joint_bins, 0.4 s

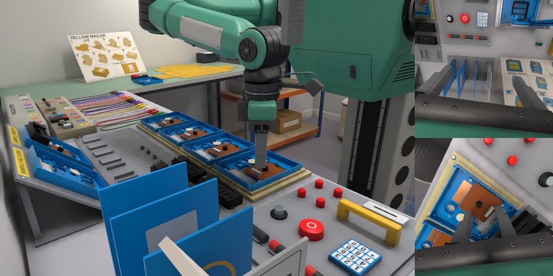R joints 94 5 -102 107 -90 78 -41, 417 96 48, 0 0 -100, 60 80 0, 41. L joints 115 61 -94 101 -74 105 -138, 545 366 293, 0 0 -100, 0 100 0, 110. Torso joints 562. Camera 755 533 307, -42 -83 -37, -88 47 -5

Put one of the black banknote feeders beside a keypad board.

129 128 128 107 134 128 163 94 128 128 128 128 128 128 128 255 129
